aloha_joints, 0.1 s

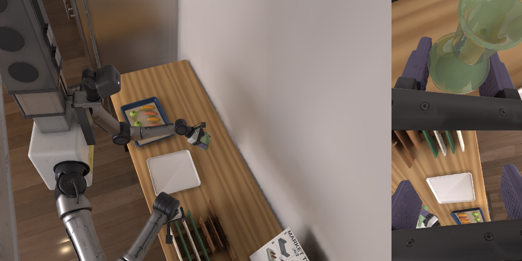R joints 68 74 -57 127 93 -98 133, 395 -346 1278, 5 7 -100, -99 -15 -6, 94. L joints 19 4 0 78 28 -44 148, 654 216 979, 79 -28 -54, -36 -93 -4, 55. Torso joints 549. Base. Camera 361 -870 2579, 12 59 -80, 99 -14 5
[0.330, 0.068, -0.008, 1.366, 0.484, -0.772, 2.589, 0.58, 1.191, 1.292, -0.993, 2.217, 1.619, -1.716, 2.325, 1.00, 0.549, 0.000, 0.000, 0.000]

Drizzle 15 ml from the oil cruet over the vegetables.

[0.345, 0.046, 0.000, 1.317, 0.504, -0.714, 2.581, 0.48, 1.191, 1.292, -0.993, 2.216, 1.619, -1.717, 2.324, 1.00, 0.549, 0.000, 0.000, 0.000]
